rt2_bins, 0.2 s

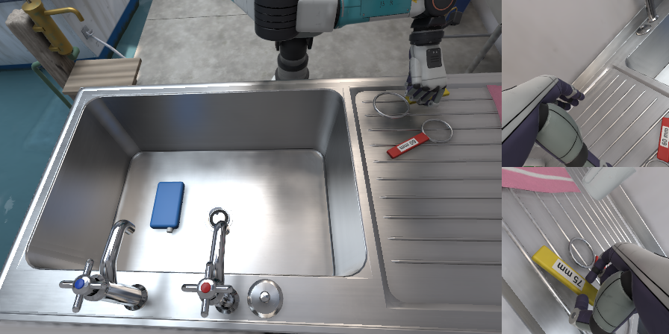R 435 274 301, 3 -12 -99, 96 26 -1, 4, tips 17 30 105, 18 64 105, 7 33 70, -8 28 65, -17 31 56. L 586 317 521, 0 0 -100, -98 20 0, 93, tips 15 10 122, 21 -103 119, 4 -105 123, -13 -106 119, -28 -102 98. Camera 946 -63 886, -49 -9 -87, -4 100 -8

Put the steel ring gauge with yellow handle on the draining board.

0 127 133 113 128 128 128 255 128 128 128 128 128 128 128 128 128 128 128 128 128 128 128 128 128 128 128 128 128 0 128 128 128 128 128 128 128 128 128 128 128 128 128 128 128
